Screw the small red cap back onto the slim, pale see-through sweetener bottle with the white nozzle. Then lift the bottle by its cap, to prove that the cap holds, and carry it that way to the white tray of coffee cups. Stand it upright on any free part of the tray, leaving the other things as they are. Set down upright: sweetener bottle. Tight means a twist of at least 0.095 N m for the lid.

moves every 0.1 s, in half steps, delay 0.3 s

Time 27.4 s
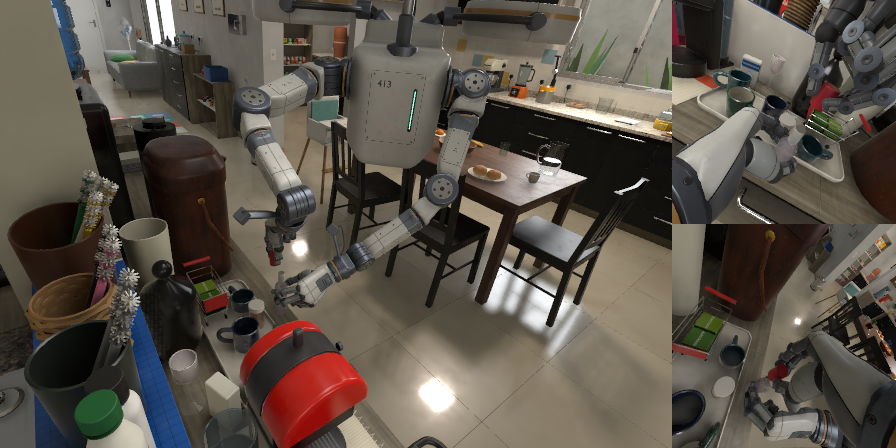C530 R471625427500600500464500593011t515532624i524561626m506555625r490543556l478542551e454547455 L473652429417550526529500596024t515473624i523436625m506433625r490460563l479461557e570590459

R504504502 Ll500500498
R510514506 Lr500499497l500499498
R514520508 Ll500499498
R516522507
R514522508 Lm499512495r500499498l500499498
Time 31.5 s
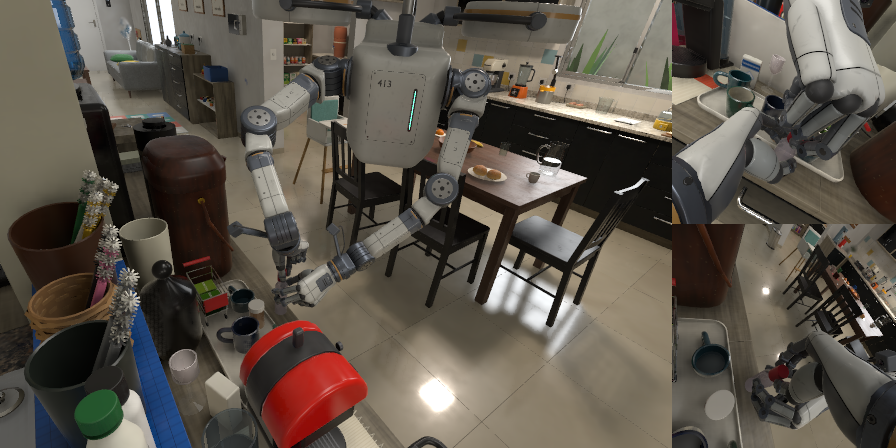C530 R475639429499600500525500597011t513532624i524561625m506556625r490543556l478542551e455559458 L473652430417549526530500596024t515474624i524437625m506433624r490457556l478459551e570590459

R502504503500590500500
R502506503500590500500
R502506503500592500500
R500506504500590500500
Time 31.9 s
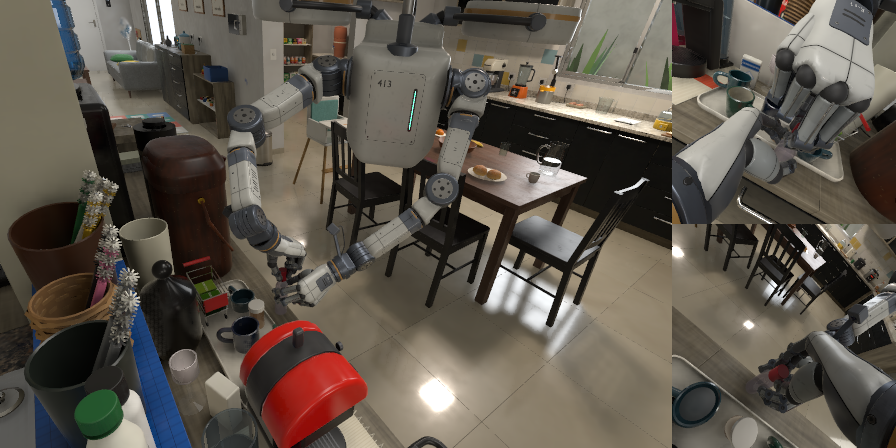C530 R475639429500600500581500559011t513532624i523560625m506555625r490543556l478542551e445560469 L473652430417549526530500595024t515475624i524438625m506434624r490457556l478459551e570590459

R501506506500590500500
R503504505500590500500
R503506505500590500500
R500508504498586501500t508523492
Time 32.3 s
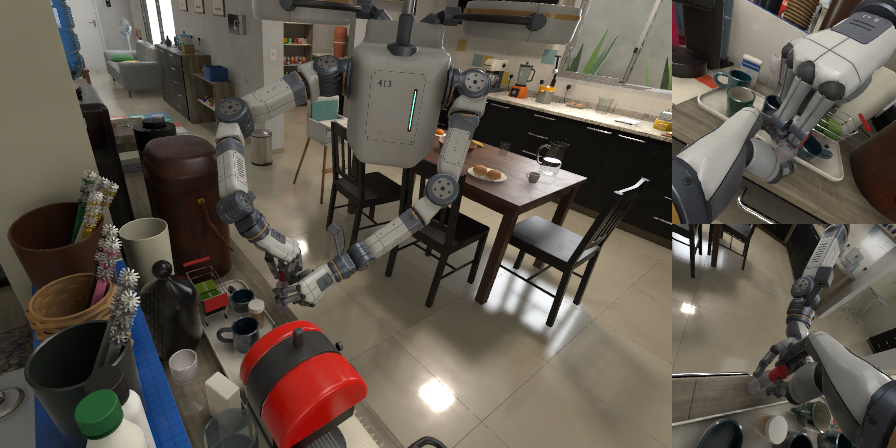C530 R474639428499600500600501493011t513532624i523560625m506555625r490543556l478542551e436558484 L473652430417549526530500596024t515475624i524438625m507434624r490457556l478459551e570590459

R509504511492566502500
R529506529500552500500 Lt504473491
R531514540511554503500
R500520528510570517500 Lt504472490i499503499
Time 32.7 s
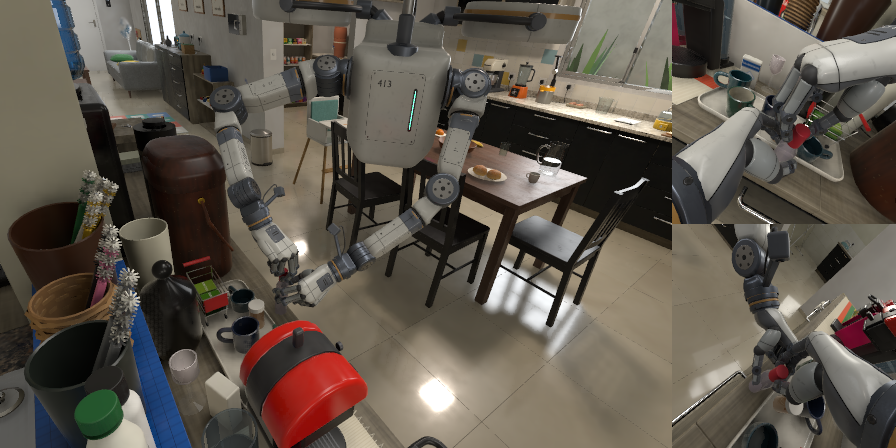C530 R473639428497600499575501434011t513532624i523561626m506555625r490543556l478542551e431552493 L473652430417549526530500596024t515475624i524438625m507434625r490457556l478459551e570590458

R468508493494594525500i497483493 Lt503478493i499501500
R472500477488630507500t505520492i497484494m500492498
R489498478486650480500 Lt502481494i499506499m499511496
R501502490488634479500m500497499 Li499510497m499511496
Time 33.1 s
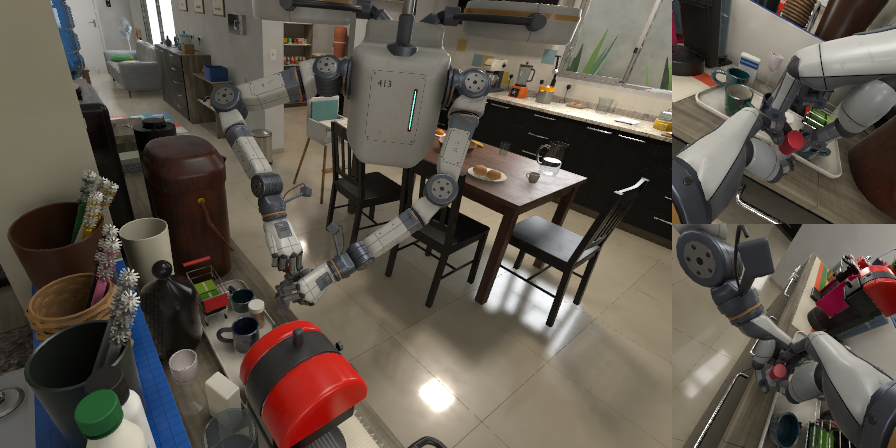C530 R475639432491600502541506409012t515534624i524564626m506558625r490543556l478542551e432559498 L472653431417549526530500595012t516469622i522447622m507437624r490457556l478459551e570590459

R501504497493608492500i497479493 Li499513495
R499504498497592499500 Lt500489496i498515494m500504499
R496502498499588503500
R499500498501578502500t506521492i499484494
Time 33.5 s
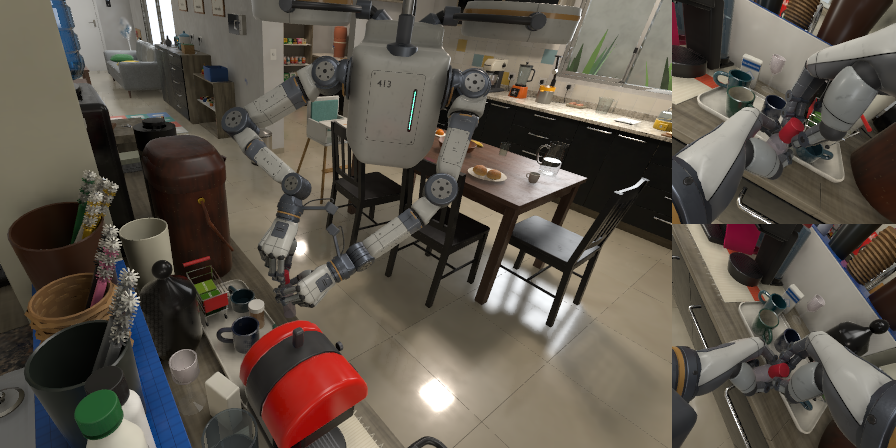C530 R474639428501600498448499415010t516534623i523564626m506554625r490543556l478542551e441575497 L473652429417550526529500596000t517459620i522445624m506444622r490457556l478459551e570590458

R499500498500556500500 Lt501488496i498514494
R497500499498532501500 Lm500502500
R497500499499522503500t511520493i497485494
R497500499501520502500
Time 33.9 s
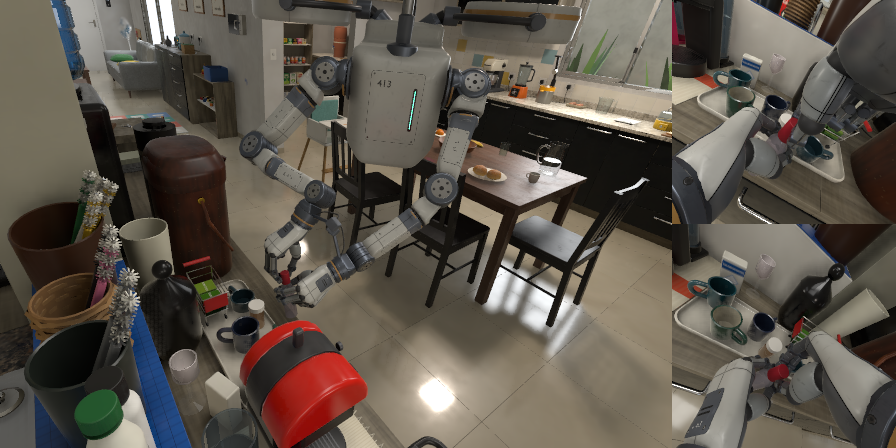C530 R474639428502600497408500461007t511534623i524560626m506553624r490543556l478542551e453585491 L473652429417550526530499596000t516459621i522446623m506445622r490457556l478459551e570590458

R498500497500520500500t512519493m499494496
R498500497498522501500
R499500498498532501500
R499498498498540501500
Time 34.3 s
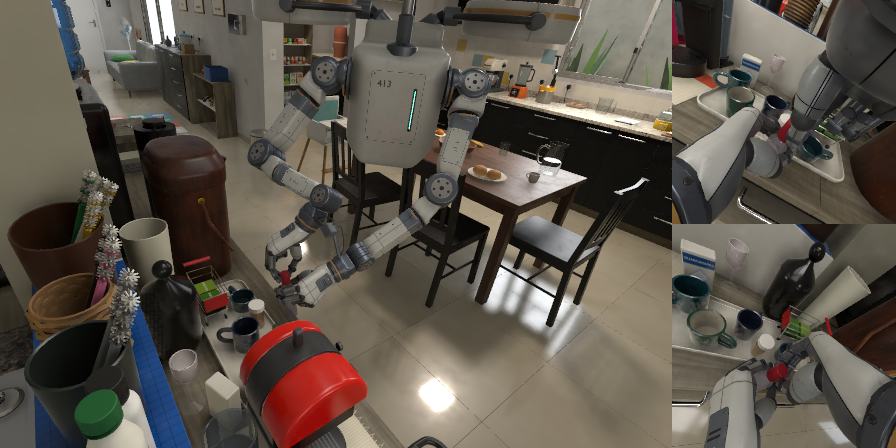C530 R474640429501600498403501477005t511536622i525559625m506552624r490543556l478542551e457587490 L473652429417550526530499596000t516459621i521446623m506445623r490457556l478459551e570590458

R500498496498530501500t506519494i497488496m500497499 Lt500489496i499515494
R499498494498518501500 Li499516493
R499500498500512500500 Lt500490497i498514494m499505497
R500500500500512500500i499494498m500495498 Lt500496500i497509497m500503499l500499500
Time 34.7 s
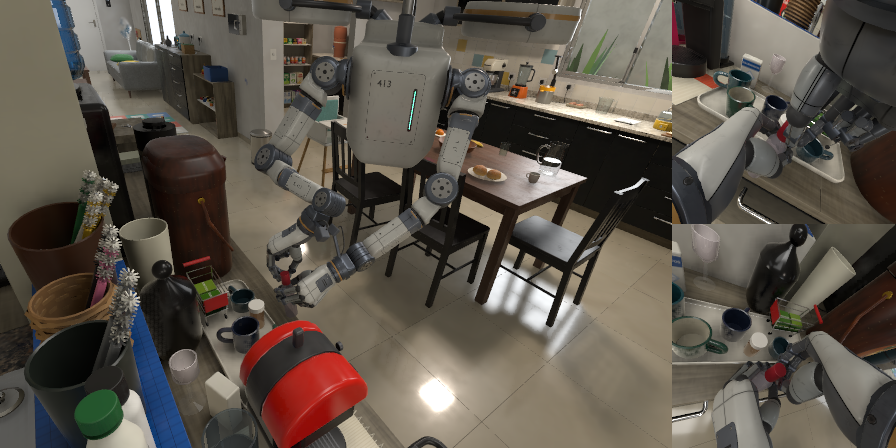C530 R474640429501600497400501501000t512537622i524557625m506548621r490543556l478542551e463590487 L473652429417550526529499596000t516459621i521446623m506446623r490457556l478459551e570590458

R500500500500500500500t502512495i499493498 L500500500500500500500t501493498m500504498
Rm499494498 Li498511495m500503499
Rt502513495 Lt502490497i498512495m500504499
Ri498493497m499494497 Li498512494
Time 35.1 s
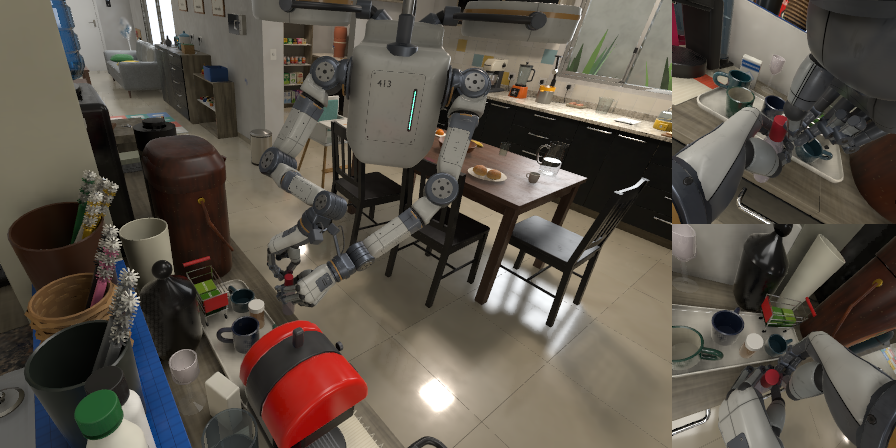C530 R474640429501600497401501510000t516544621i523552623m506549622r490543556l478542551e464591486 L473652429417549526529500596000t514459622i522450623m506447622r490457556l478458551e570590458

Rm500494497
Rt502512496i499493498m500495498l500501500 Lt501487495i495510495m499504498
R499500498500508500500t501503499i500498500m500499500r500501498l500501499 Lt502484494i494510496m499505498
R499502498500520500500t500495501i501502501m500503502 Li495511495
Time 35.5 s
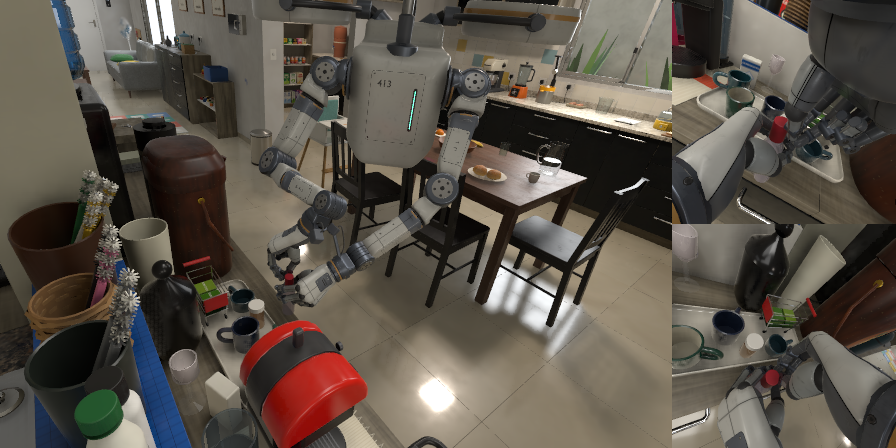C530 R474640429501600497400501507000t515544621i523551624m505548623r490543556l478542551e464591487 L473652429417549526530499596000t515459622i525453622m506449622r490457556l478458551e570590458

R500502500500526500500t500496501i500501501m500502502r500499501l501499501 Li496514493m500505497
R499502498500528500500r500498503l501498503 Lt503484494i495514493m500505497
R497502499502530499500t501500500r500498504l501498504
R493500500502530499500t502509497i499495497m500495497r500499503
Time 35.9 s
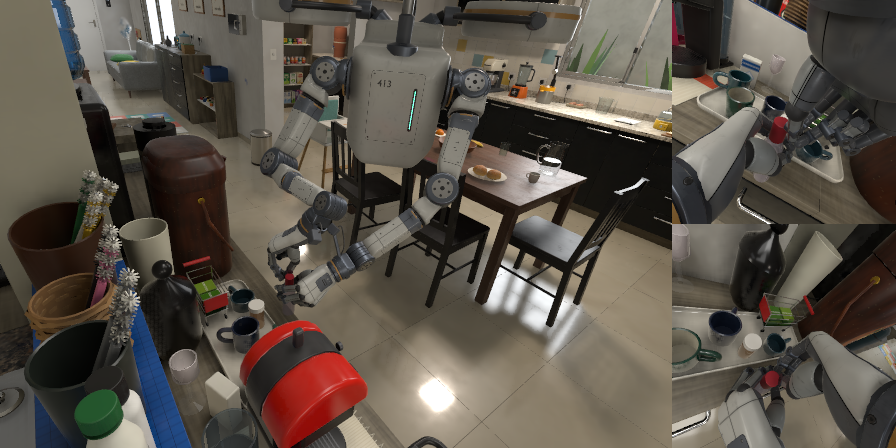C530 R474640430501600497401501517000t515541622i523552625m505549624r490544554l478543550e466591485 L473652429417549526530499596000t515459622i524452623m505450622r490457555l478458551e569589458

R497500499500520500500t504518494i498491496m500491495r500500501l500500501 Li496515492
R499500498500510500500t504517494i498492496m500491495r500501498l500501499
Rt503506498i499498499m500496498l500501498
R499502498t502496501i500501501m500499500r500501497
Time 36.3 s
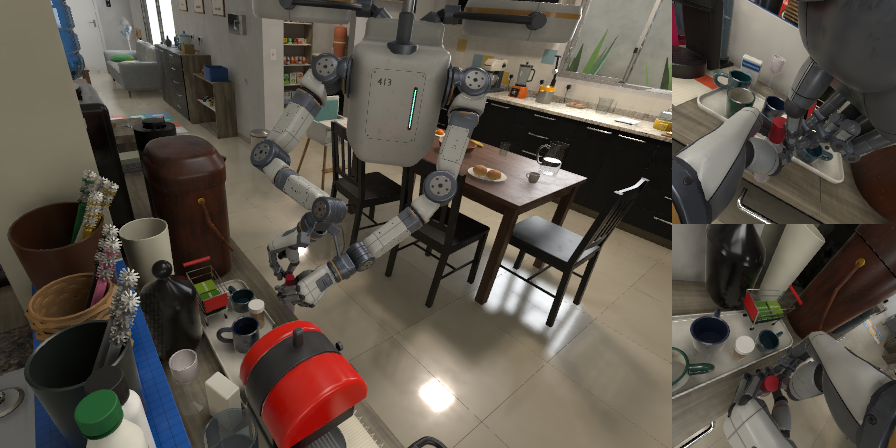C530 R474640430501600496407502536000t513542622i523550624m505550625r490542559l478540554e460582476 L473652429417550526530499595000t514459622i522452623m506450622r490457555l478458551e569588458

Ri501501501m499500500r500500499
R502502499502512499500t502496501r500500501l501500501
R502502499502528499500r500499503l501499502
R499502498500536500500
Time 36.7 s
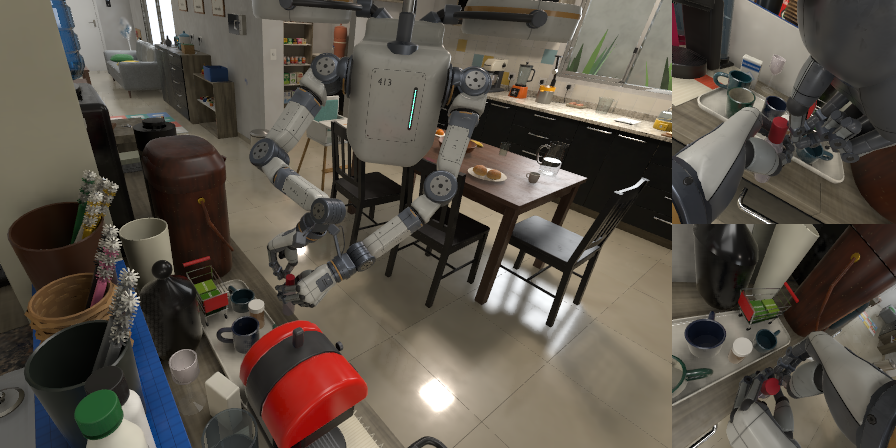C530 R474639429500600496408502539000t514543622i523551625m506551625r490543556l478541552e460582476 L473652429417550526530499596000t514459622i523453623m506450622r490457555l478458551e569588458

R499502498499538498500i499500500r500499502l500499502
R499500498499540498500t502498501m501499500 Lt504484494i496516492
R499502498501536497500r500500501
R501502497502520499500m501498499
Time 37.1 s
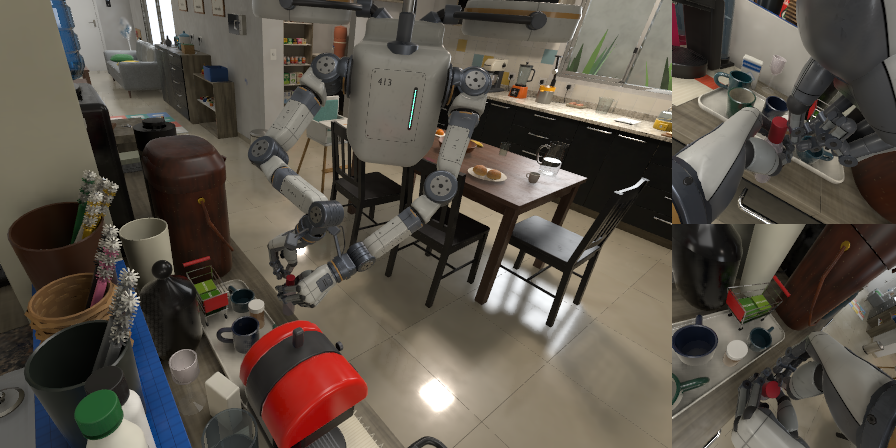C530 R474640430500600496417502556000t514542622i524551625m505551625r490542559l479540553e460579472 L473652429417549526529499596000t514459622i523452623m506450622r490457555l478458551e569588458

Rt501498501m500498499
R501502497
Ri500499499
Rt501499501m500497499
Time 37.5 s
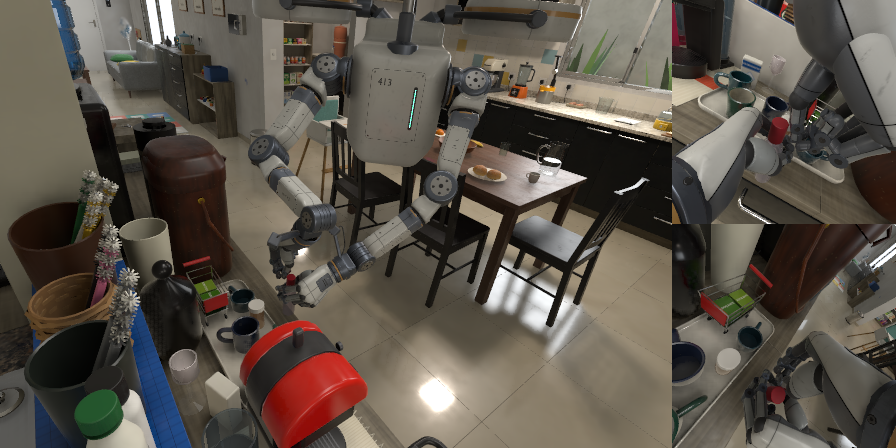C530 R474640430501600497430503572000t514542622i523552625m506551626r490542560l478540555e461578470 L473652429417549526530499596000t514460623i522452623m506450622r490457555l478458551e569588458

R501502497500502500500
Ri500499500
R501502497t501499500
Ri500498500
Rm500498499 Lt505484494m500503498
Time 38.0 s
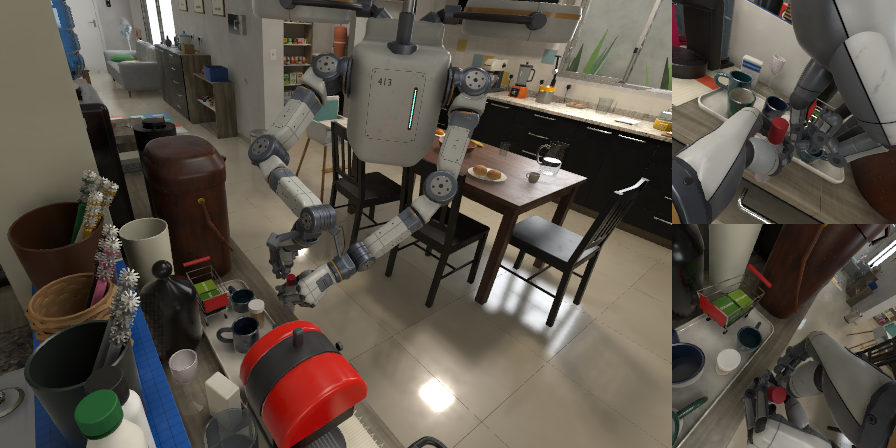C530 R474640430501600496431503572000t514543623i524552625m506551626r490542560l478540555e461578470 L473652429417549526529499596000t514460623i522453623m506450622r490457555l478458551e569588458

hold
Re491490489 Le507512503
R500500500500484500500t501496501i500502500m500502499r500500501l501500501
R498498504502462499500t501487502i502511501m500512501r500500502l500500502 Lt505485495i497515492m499504498
R498490504503438501500t500480502i501518501m500519500
R498484504503418501500t499479501i500516500m500515499r500500502l500500502
